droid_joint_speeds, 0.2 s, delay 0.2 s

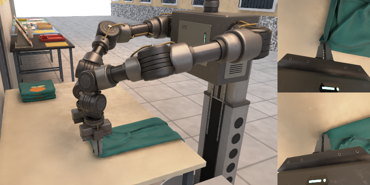R joints 90 -3 -127 58 -59 21 68, 597 -69 24, -5 0 -100, -100 3 5, 4. L joints 85 -1 -114 54 -69 12 56, 600 76 24, -4 0 -100, -100 3 4, 4. Torso joints 750. Base. Camera 825 864 583, -42 -83 -36, -90 44 1

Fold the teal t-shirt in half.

[-0.02, -0.06, -0.06, -0.20, 0.02, 0.05, -0.09, 1.00, 0.00, -0.06, -0.06, -0.19, 0.06, 0.02, -0.10, 1.00, 0.000, 0.000, 0.000, 0.00]
